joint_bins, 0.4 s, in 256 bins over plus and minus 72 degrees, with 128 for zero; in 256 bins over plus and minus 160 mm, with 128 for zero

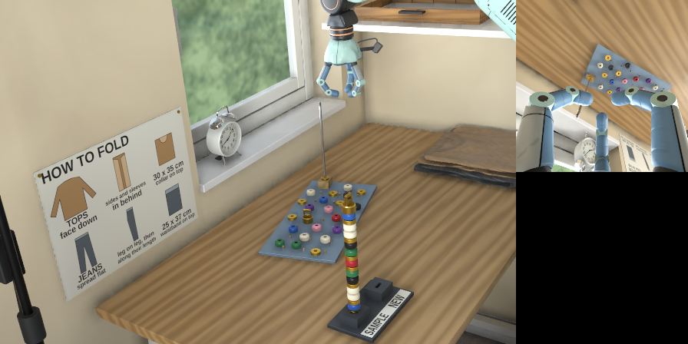R joints 8 35 69 1 69 -109, 586 -76 283, -1 1 -100, -19 98 1, 30, tips 0 -23 133, 20 11 133, -20 11 133. Torso joints 283. Base. Camera -259 1373 817, 57 -72 -40, -80 -59 -10

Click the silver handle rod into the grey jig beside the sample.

127 154 79 127 150 120 54 128 128 128 128 128 128 128 128 128 128 128 128 128
